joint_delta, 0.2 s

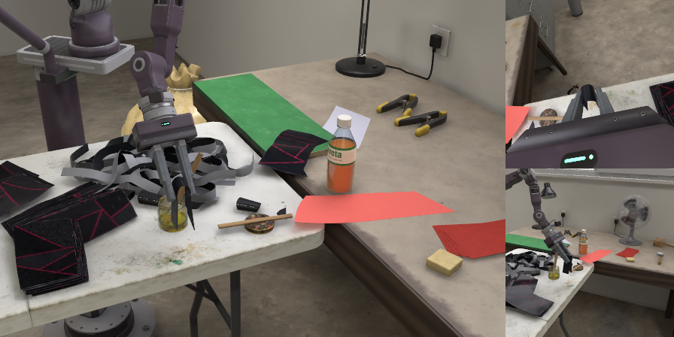R joints 20 61 -24 107 -20 -26 -139, 530 -384 131, 45 -44 -77, -70 -71 0, 29. Camera 1018 -1301 742, -31 82 -48, 94 35 0

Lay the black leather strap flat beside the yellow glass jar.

R533549493497503448489499
